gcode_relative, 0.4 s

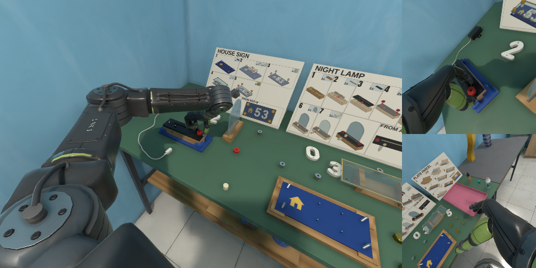R 323 -363 1107, 55 52 -65, 47 -84 -27, 96, tips 15 -12 123, 21 106 124, 4 106 125, -13 107 122, -28 104 102. L 500 393 850, 0 0 -100, -13 -99 0, 31, tips 15 -24 124, 24 -70 125, 6 -69 125, -10 -40 66, -21 -39 59. Base. Head 39 41. Camera 86 52 1305, 59 47 -66, 63 -78 0

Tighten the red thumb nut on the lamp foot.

T2 G91 G1 X-0.4 Y-0.4 Z-0.5 A-0.2 B0.3 C10.0 S21.3
T2 M100 (thumb) -0.1 -4.9 -0.1
T2 M100 (index) 0.2 5.7 0.0
T2 M100 (middle) -0.1 6.0 0.5
